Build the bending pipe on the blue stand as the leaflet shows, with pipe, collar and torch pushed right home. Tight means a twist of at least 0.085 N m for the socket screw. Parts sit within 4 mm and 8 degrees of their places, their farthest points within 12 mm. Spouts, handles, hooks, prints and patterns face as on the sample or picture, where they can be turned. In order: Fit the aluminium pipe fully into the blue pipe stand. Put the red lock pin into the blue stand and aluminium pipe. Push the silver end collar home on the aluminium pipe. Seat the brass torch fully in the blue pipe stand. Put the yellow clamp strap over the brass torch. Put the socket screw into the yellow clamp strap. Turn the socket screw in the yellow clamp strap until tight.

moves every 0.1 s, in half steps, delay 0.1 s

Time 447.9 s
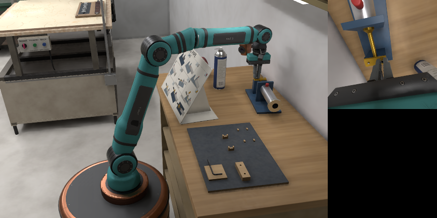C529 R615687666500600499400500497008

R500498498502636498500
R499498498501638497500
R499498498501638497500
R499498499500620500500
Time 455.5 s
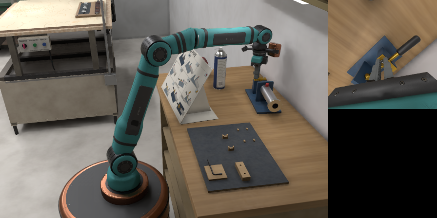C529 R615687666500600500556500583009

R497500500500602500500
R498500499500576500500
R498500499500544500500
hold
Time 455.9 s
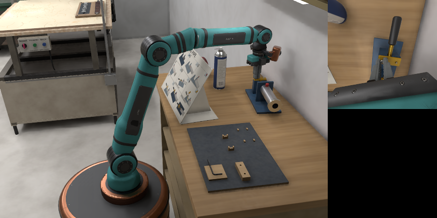C529 R615687666500600500594500534008

hold
hold
R498500500500500500518
hold
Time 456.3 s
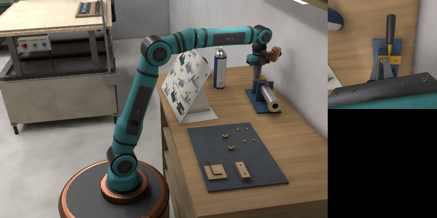C529 R615687666500600500597500526008

hold
hold
R498492500
R498470500
R498442500
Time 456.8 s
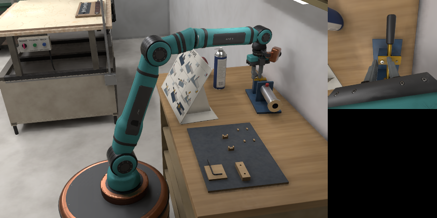C529 R615687667500600500597500526026

R499410498
R499390498
R499390498
R499402498
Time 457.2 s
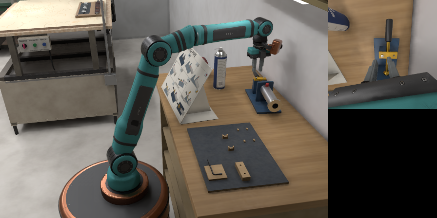C529 R615675667500600500597499526026

R496428499
R498452500
R498474500
hold
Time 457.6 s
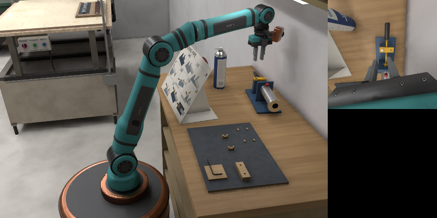C529 R615661667500600500597500526026

hold
hold
hold
hold
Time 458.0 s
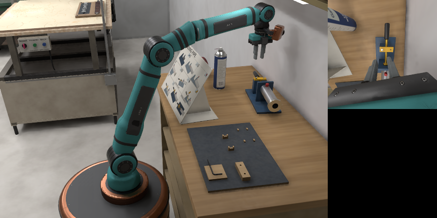C529 R615660667500600500597500526026

R499498498
hold
hold
hold
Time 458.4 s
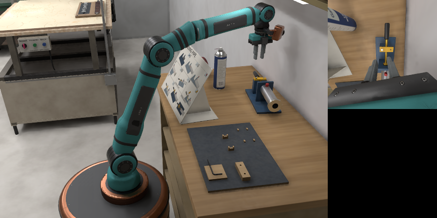C529 R615660667500600500597500526026

hold
hold
hold
hold
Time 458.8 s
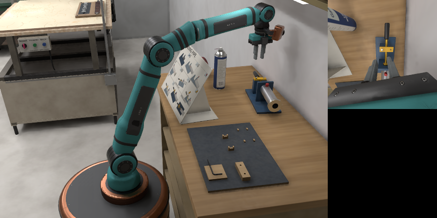C529 R615660667500600500597500526026

done
